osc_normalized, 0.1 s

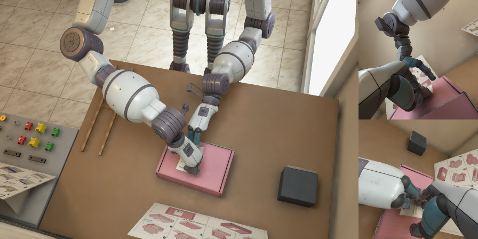R 684 133 910, -5 -37 -93, 39 85 -36, 54, tips 22 20 153, 30 93 154, 6 96 154. L 635 162 907, 67 -2 -74, -74 2 -67, 0, tips 22 -48 151, 30 -62 154, 7 -64 153. Base. Camera 1055 334 2087, -40 -19 -90, -28 96 -8

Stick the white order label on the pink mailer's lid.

[0.003, 0.000, -0.016, 0.000, 0.000, 0.000, 0.07, 0.000, 0.000, 0.000, 0.000, 0.000, 0.000, 0.000, 0.000, 0.000, 0.000, 0.000, 0.000, 0.000, 0.000, 0.000, 1.00, 0.000, 0.000, 0.000, 0.000, 0.000, 0.000, 0.000, 0.000, 0.000, 0.000, 0.000, 0.000]
